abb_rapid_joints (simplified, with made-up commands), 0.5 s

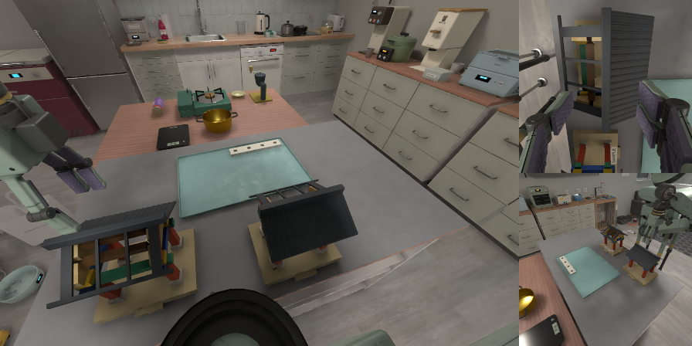R joints -100 112 49 112 51 115 -119, 484 192 1105, 0 0 -100, 100 -2 0, 70. Torso joints 604. Base. Camera 234 -25 1337, 68 -21 -70, -30 -95 0
MoveAbsJ [-100.0,112.0,48.9,112.4,50.6,115.1,-118.7], v10, fine, tool0;
g_MoveTo 70.1;
Set_torso [604.3];
Set_base [0.0,0.0,0.0];

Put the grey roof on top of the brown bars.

Stop;
